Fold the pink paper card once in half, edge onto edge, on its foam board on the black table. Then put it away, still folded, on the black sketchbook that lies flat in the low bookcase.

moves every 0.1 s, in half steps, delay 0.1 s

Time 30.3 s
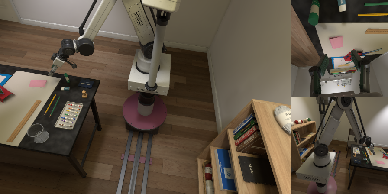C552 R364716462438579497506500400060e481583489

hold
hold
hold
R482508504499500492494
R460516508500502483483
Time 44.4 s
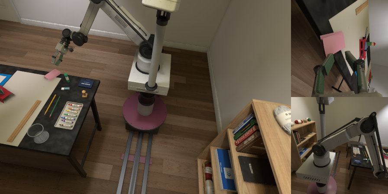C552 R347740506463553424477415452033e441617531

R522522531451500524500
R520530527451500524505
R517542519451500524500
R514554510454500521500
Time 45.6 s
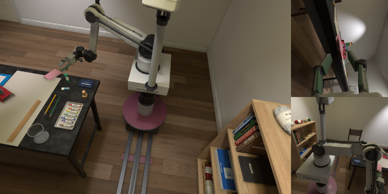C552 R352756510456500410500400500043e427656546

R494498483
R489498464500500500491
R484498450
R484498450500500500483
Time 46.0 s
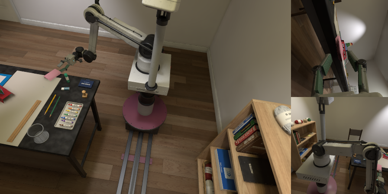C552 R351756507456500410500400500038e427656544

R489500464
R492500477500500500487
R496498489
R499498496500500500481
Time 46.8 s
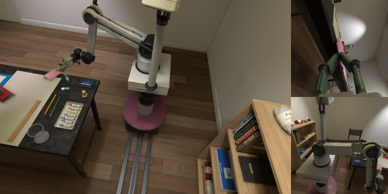C552 R349755501456500410500400500002e425656540

hold
R501484497
R502462495
R509428488504502499500
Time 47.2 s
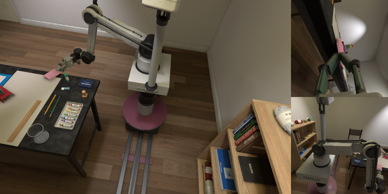C552 R349754501456500410500400500002e425655540

R516400479506502498500
R528382467509504497500
R540380456511504494500
R553388445514506493500
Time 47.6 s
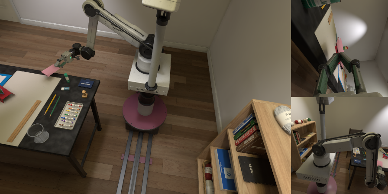C552 R351739498455504411498400497002e429640537

R564398437516506490500
R574412429519508489500
R583422424521510486500
R590434419525510487500
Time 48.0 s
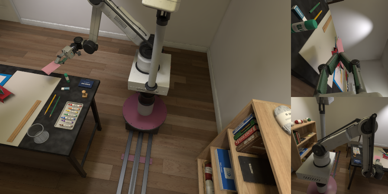C552 R360724490453513413494401489002e441617528

R593444420525510487500
R586458427523508487500
R573470438519506489500
R547482460512504492500
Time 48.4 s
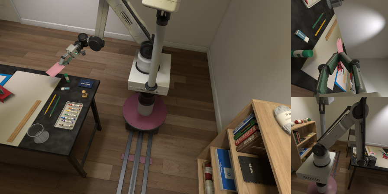C552 R375714476449529419485404475002e456598517

R525490480507502495500
R508496493
hold
hold
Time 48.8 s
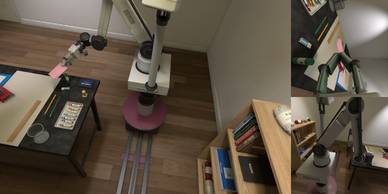C552 R380712472449534421482406472002e464592513

hold
B500500501
B500501505
B500501510
B500502517
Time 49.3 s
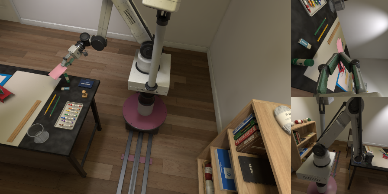C552 R380712470450534420482406471002e464592512

B500503522
B500504528
B500504533
B501505539
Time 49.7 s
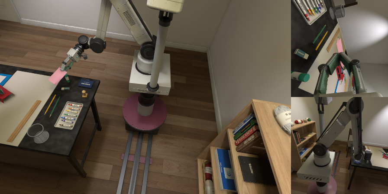C552 R382712459455534417484406470002e463592507

B501506544
B501508549
B501508554
B502509559
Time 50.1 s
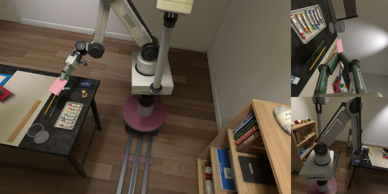C552 R389712437466534412488406468002e462592496

B502510563
B503512567
B504512571
B505513575
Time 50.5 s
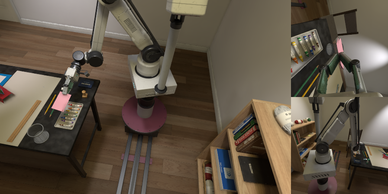C552 R401712407483534408494406467002e463592479

B506514578
B507514581
B509514584
B510515586
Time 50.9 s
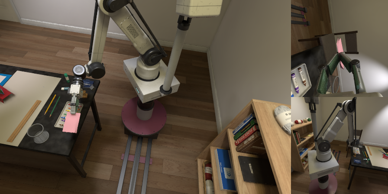C552 R423712374504534406501406466002e467592458

B511515587
B512515589
B514514591
B515513592
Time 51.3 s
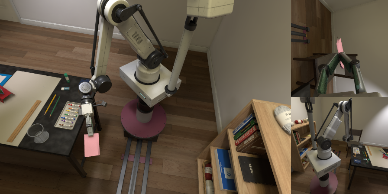C552 R453712343527534410510406468002e476592436

B516512592
B516512591
B517511591
B518509591
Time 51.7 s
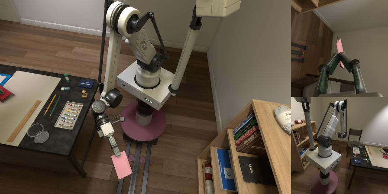C552 R490712319549534420518406471002e488592415

B518507590
B517506588
B517505587
B517504585
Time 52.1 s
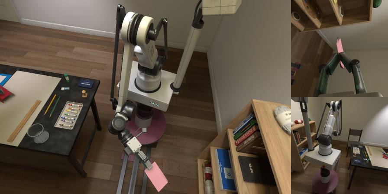C552 R529712306568534435525406477002e503592398

B516502582
B515501579
B513501576
B513500573
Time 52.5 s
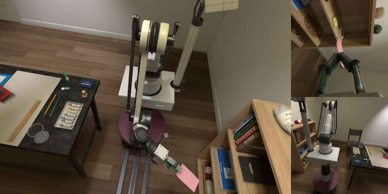C552 R564712304581534452529406483002e518592387

B511499569
B510498565
B509498560
B509498556
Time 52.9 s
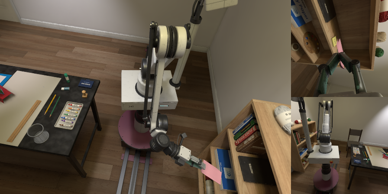C552 R593712310589534469532406489002e531592382

B507499551
B506498547
B505498541
B504498536
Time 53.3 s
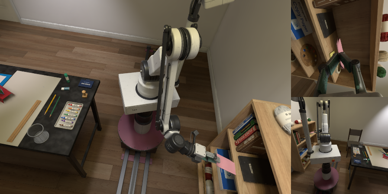C552 R612712318592534482533406494002e541592380

B503499530
B503499525
B502499519
B501499514
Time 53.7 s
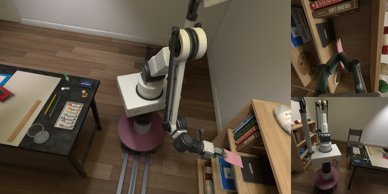C552 R622712324593534490534406496002e548592381

B501500507
hold
hold
hold
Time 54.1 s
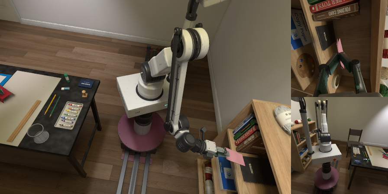C552 R624712325594534492534406497002e549592381

hold
R521512497
R543526494500498498500
R576544489500496498500
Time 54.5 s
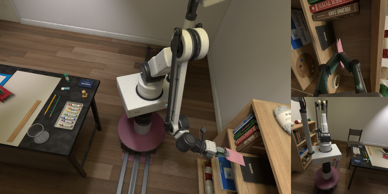C552 R625713325594534492534406497002e549592380

R599556486500494498500
R613562486500494498500
R621566485
R623564487498496498500
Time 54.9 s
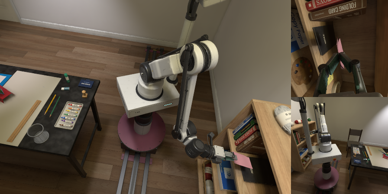C552 R638720323594533494533405498002e559600373

R623564487
R623564489498498498500
R622566491500498498500
R620570493
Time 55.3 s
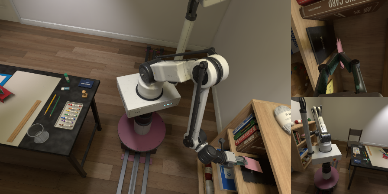C552 R660732321595531496531405499002e572611368

R612576494
R584574494
R555566498
R526550500
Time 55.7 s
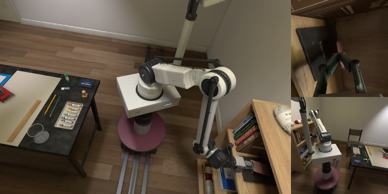C552 R676742320595531497531405499002e585624365

R510536499
R502522500
R500512500
hold
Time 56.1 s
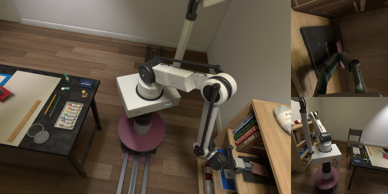C552 R679749320595531496531405499002e588630363

hold
R500500500500498500500
hold
hold
hold
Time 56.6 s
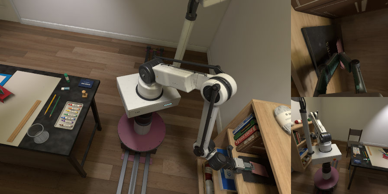C552 R679749320595531497531405499002e588631363

R502496500500500502510
R502492500499500506517
R502492500499500518500
R502496500500500528513
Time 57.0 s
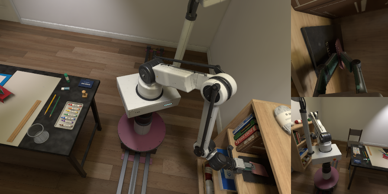C552 R679749320595531497531405499009e588630363

R504500501503500539500
R504504501502500543504
R504508499502500545500
R500510500500500542500
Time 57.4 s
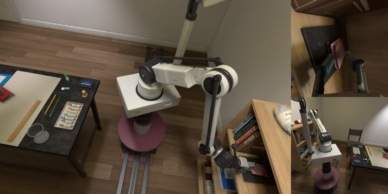C552 R680749320588548498548412498030e587622368

R490508501499502532500
R478504501
R460500500
R451498501
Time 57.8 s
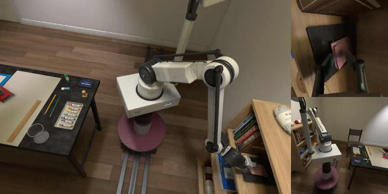C552 R679750320577564497564423498030e587616373

R460498500
hold
hold
hold
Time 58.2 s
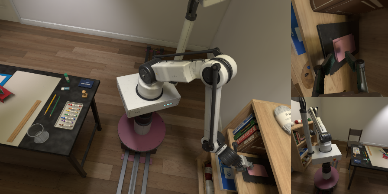C552 R672750320577564497564423498030e584615372

hold
hold
R484486502
R465472501
R437454503
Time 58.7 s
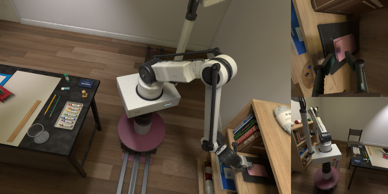C552 R672749320576564497564423498030e584614372

R415444502500500500507
R398440504
R388442504502500500516
R386448504
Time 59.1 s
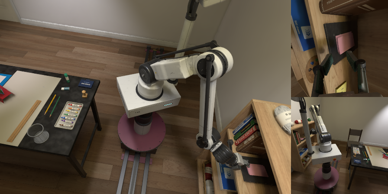C552 R660742320576564497564424498037e575606375

R384452504500498500520
R382456504
R384458504500500500540
R400466504
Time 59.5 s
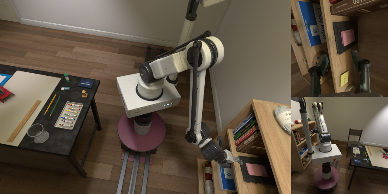C552 R642733321576564497564423498064e563598378

R423474503
R453486502
R478494501
hold
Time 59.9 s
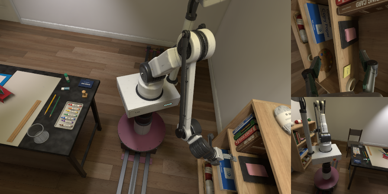C552 R628729321576564497564423498096e555593381

hold
hold
hold
hold
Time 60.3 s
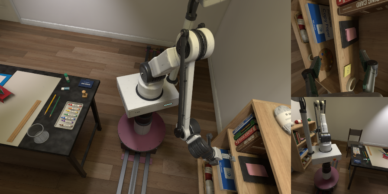C552 R627729321576564497564424498096e554593381

hold
hold
hold
hold
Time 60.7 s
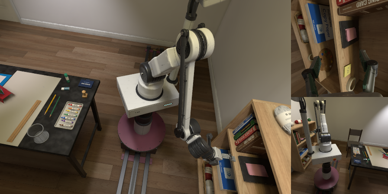C552 R627729321576565497564424498096e555593381

done
